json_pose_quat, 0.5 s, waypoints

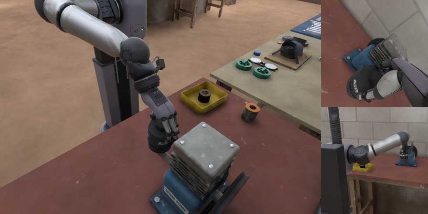R 614 -311 161, 0 0 -100, 100 -2 0, 68, tips 12 1 105, 18 82 107, 3 82 105, -10 78 102. Camera 841 -561 532, -52 54 -66, 69 72 5
{"arm": {"position": [0.614, -0.311, 0.161], "rotation": [0.000, -0.713, -0.701, 0.002], "gripper": 0.068, "thumb": [0.012, 0.001, 0.105], "index": [0.018, 0.082, 0.107], "middle": [0.003, 0.082, 0.105], "ring": [-0.010, 0.078, 0.102]}}

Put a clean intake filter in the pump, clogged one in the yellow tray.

{"arm": {"position": [0.614, -0.311, 0.143], "rotation": [-0.001, -0.793, -0.609, -0.001], "gripper": 0.054, "thumb": [0.015, 0.047, 0.096], "index": [0.017, 0.058, 0.108], "middle": [0.003, 0.067, 0.104], "ring": [-0.010, 0.077, 0.102]}}
